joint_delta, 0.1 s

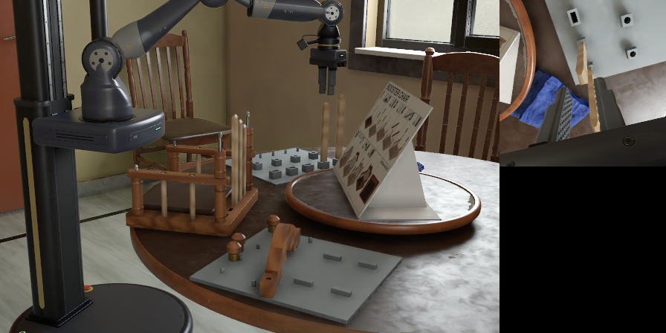R joints -27 63 32 0 84 -31, 637 287 247, 0 0 -100, -85 53 -1, 26. Torso joints 546. Base. Camera 1131 -1525 535, -36 89 -27, 93 38 1

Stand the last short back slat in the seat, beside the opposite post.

R500503496500502505500 B500500500
